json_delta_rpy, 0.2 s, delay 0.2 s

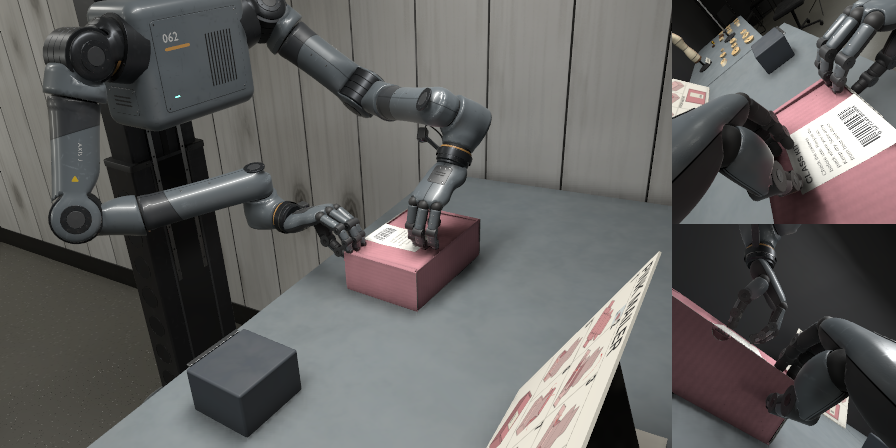R 474 2 71, 77 2 -64, 64 1 77, 27, tips 17 25 124, 25 68 124, 6 70 125, -15 71 121. L 594 75 98, -7 -2 -100, -5 100 -2, 30, tips 16 -22 125, 25 -67 125, 6 -70 126, -14 -67 121. Base. Camera 1158 -808 627, -60 68 -43, 77 63 -8

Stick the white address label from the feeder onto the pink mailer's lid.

{"right": {"position": {"x": -0.2, "y": 0.3, "z": -1.3}, "grip": 0.24, "ring": {"ring_x": 0.0, "ring_y": -1.9, "ring_z": -0.8}}, "left": {"position": {"x": -9.3, "y": -0.5, "z": 3.0}, "grip": 0.30, "middle": {"middle_x": 0.0, "middle_y": 1.3, "middle_z": -0.5}}}
